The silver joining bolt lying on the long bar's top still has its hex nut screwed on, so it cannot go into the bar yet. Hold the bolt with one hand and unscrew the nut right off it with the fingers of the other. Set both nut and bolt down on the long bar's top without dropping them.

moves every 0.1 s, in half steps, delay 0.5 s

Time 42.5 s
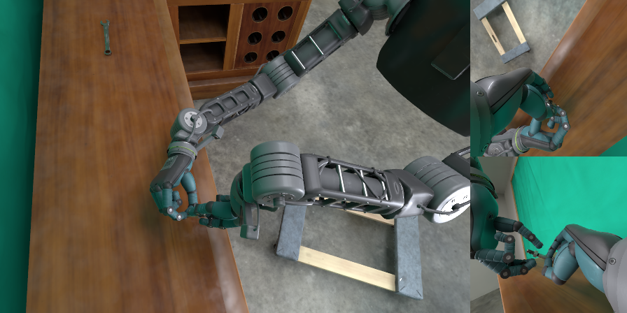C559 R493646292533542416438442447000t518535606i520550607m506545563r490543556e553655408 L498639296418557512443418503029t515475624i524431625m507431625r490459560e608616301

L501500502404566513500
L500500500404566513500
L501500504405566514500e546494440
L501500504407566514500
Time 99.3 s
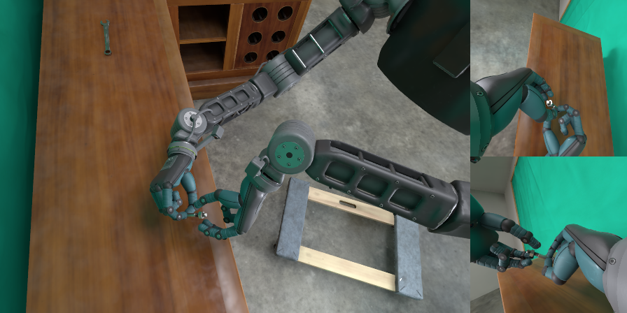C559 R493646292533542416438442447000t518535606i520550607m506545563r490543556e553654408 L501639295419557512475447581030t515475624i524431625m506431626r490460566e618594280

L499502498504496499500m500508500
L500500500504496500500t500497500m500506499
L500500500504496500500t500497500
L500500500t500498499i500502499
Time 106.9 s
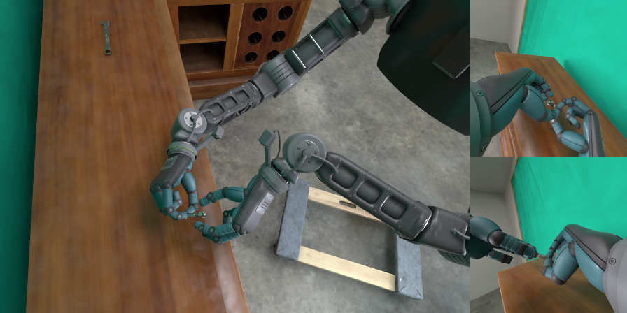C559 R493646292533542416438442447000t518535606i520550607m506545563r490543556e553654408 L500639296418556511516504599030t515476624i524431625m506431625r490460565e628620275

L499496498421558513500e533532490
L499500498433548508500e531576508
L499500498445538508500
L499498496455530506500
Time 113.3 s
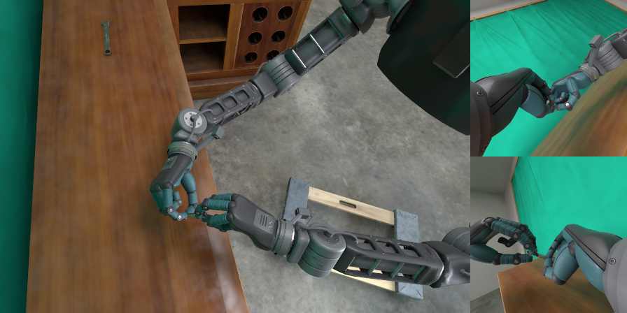C559 R493646292533542416438442447000t518535606i520550607m506545563r490543556e553654408 L501639296419557512552581472005t515463623i524443625m506442624r490458557e642639275

L501498502569452489500
L500498504585440487500e469506525
L500500504593434486500
L500500504595434486500e453520545
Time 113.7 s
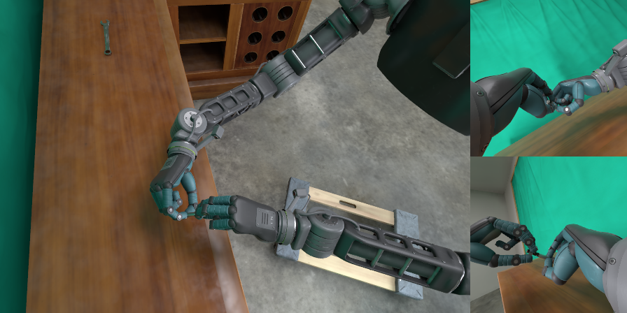C559 R493645291533542415438442447000t518535606i520550607m506545563r490543556e553654409 L501639296418556513557582505005t515463623i524443625m506442624r490458557e641623266

L501500502595434486500e449516551
L500498500595434486500t502489497i499507498r500499499e446506555
L500498500595434486500
L500498500595434486500e446496561
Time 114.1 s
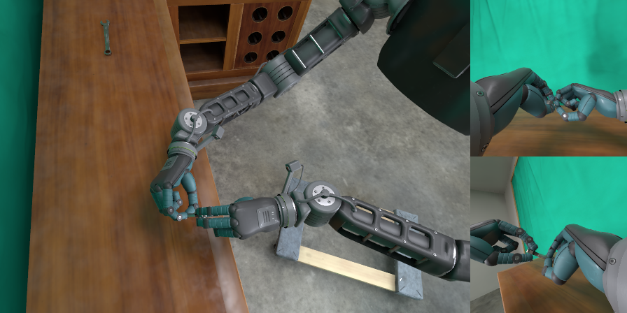C559 R493646291533542416438442447000t518535606i520550607m506545563r490543556e553654408 L501638295418556512551562559005t515463623i524443625m506442624r490458557e637621268

L499500498595434486500
L501500497595434486500e453476552
L501502497595434486500t501491497i498506498m499504499e462452529
L501498497589438486500e474436510
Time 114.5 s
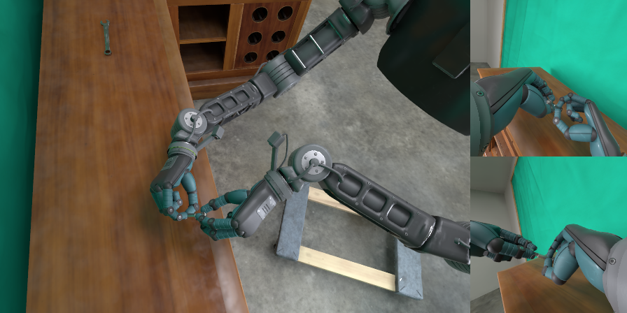C559 R493646291533542416438442447000t518535606i520550607m506545563r490543556e553654408 L501639296418556512516502599005t515463623i524443625m507442624r490457556e627624278

L501496497571450490500t501492497i498505498m500503499
L499494498553462493500e478498538
L499498498545468494500t501493498e477526564
L502502499543472495500t501492498e475526569
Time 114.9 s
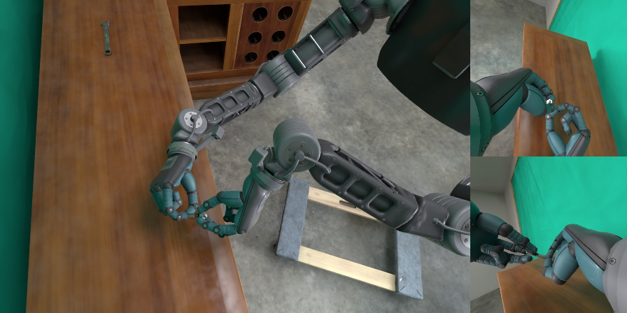C559 R493646292533542416438442447000t518535606i520550607m506545563r490543556e553654408 L501639296418556513465435567005t516463624i524443625m507443624r490457556e615620291

L501504497526480496500t501491497
L501502497510492498500
Lt501490497i499506498m500504499
hold
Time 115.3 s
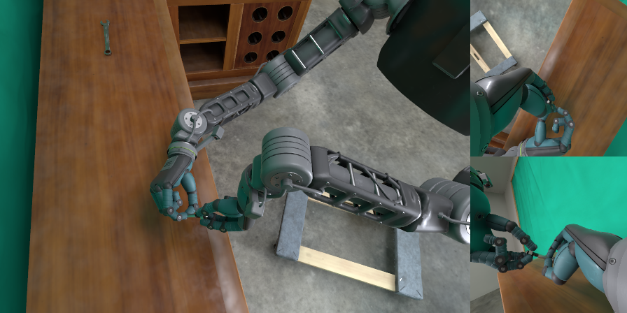C559 R493645291533542415438442447000t518535606i520550607m506545563r490543556e553654408 L501638295418556512447418520005t516463624i523443625m506443625r490457556e612615294

Lt500493498i499505498m500503499
L501500497498500501500t500497499i500502499m500501499
L501500497496502501500t500501500i500499500m500499500
L502500499496502500500t500503500i500496500m500496500
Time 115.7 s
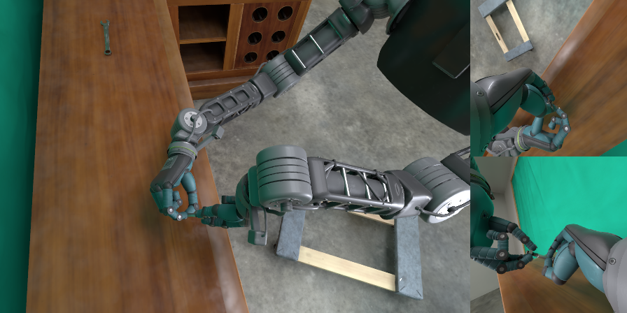C559 R493646291533542416438442447000t518535606i520550607m506545563r490543556e553654409 L501638295418556512443418496005t516463624i523443625m506443625r490457556e609618303

L500500500496502500500t500505500i500494500m500494500
L498498501496504501500t500511500i499488500m500488500r500502504e502498493
L498498501493506503500i500491500m500491500r500503506e503498486
L500498500475516503500t500506500r500502507e510500477
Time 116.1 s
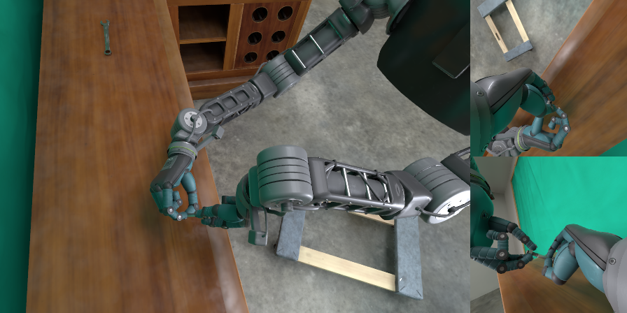C559 R493646291533542416438442447000t518535606i520550607m506545563r490543556e553654408 L501638295418556512443418497006t516464624i524443625m506443625r490457556e609618303

L501498502455532506500r500501506e519500459
L501500502433548508500r500500504e528498443
L501502502416558510500r500500503
L501502502408564511500
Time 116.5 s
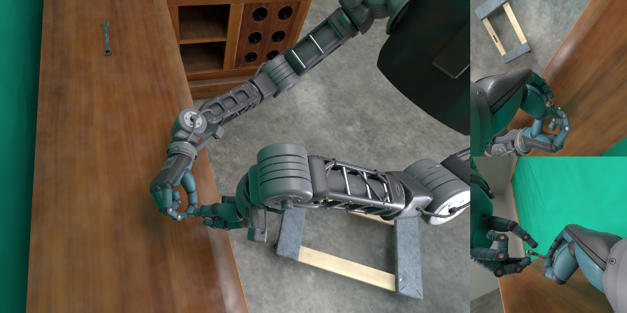C559 R493646292533542416438442447000t518535606i520550607m506545563r490543556e553654408 L501638295418556512443418500024t515472624i523434625m506433625r490458558e609619302

L500504504406566512500
L501502502407566514500e544506441
L501500502405566514500
L501500502405566514500
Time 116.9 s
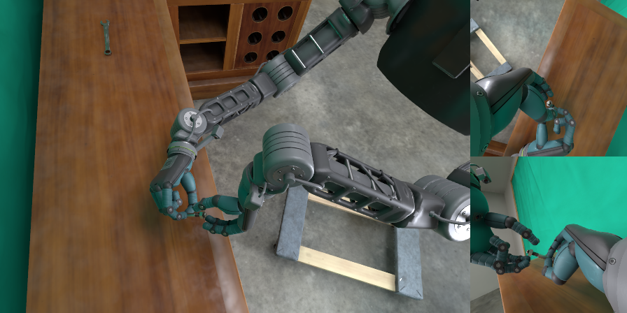C559 R493646291533542416438442447000t518535606i520550607m506545563r490543556e553654408 L501638295418556512456426552030t515476624i524431625m506430625r490460565e614619292

L501502504404566513500
L501502502406566512500e548480446
L503500501407566514500
L502498499405566514500e543474456
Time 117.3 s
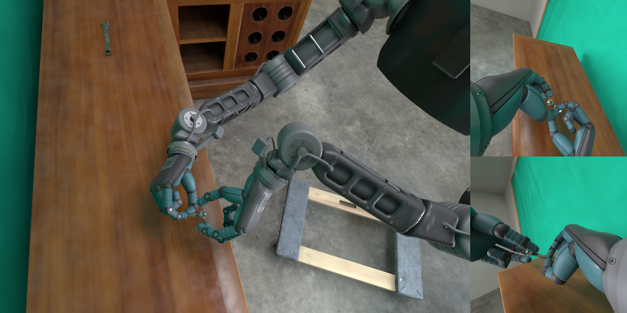C559 R493646292533542416438442447000t518535606i520550607m506545563r490543556e553654408 L501638295418557512492468595030t515476624i524431625m506430625r490460566e620621284

L500498500405566514500
L500498500411562514500
L500498500419560511500e533534490
L500498500429552510500e531574508
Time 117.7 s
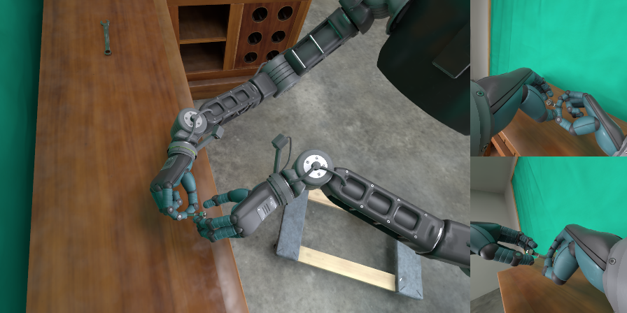C559 R493646292533542416438442447000t518535606i520550607m506545563r490543556e553654409 L501639296419557512537535586030t515476624i524431625m506430625r490460566e630619272

L499498496443540509500
L498500494453530507500e511608547
L499500492457528505500e500596558
L502504493455530506500e488566554
